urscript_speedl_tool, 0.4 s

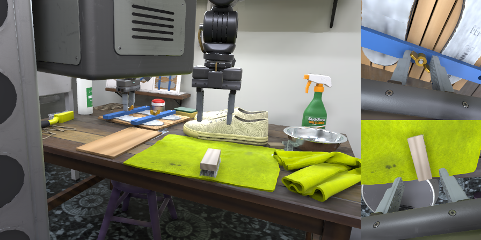R 89 156 675, 0 100 1, 97 0 -24, 60. L -211 246 1203, 0 100 0, -42 0 -91, 32. Base. Camera 291, 1 24 97, 100 -4 0

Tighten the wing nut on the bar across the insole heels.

speedl(in_tool([0.000, 0.000, 0.000, 0.00, 0.00, 0.00]), a=5) # right
rq_move(116) # right
speedl(in_tool([0.000, 0.000, 0.000, 0.00, 0.00, 0.00]), a=5) # left
rq_move(254) # left
set_base([0.000, 0.000, 0.000])
